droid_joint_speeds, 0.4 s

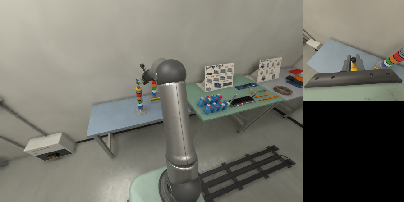R joints 1 33 -5 90 70 31 91, 746 37 1115, 67 38 -64, 50 -87 0, 14. Torso joints 574. Base. Camera 12 128 1590, 70 -20 -69, -27 -96 0

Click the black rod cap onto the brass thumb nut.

[0.00, -0.01, 0.01, 0.03, 0.02, -0.02, -0.02, 0.93, 0.000, 0.000, 0.000, 0.000]
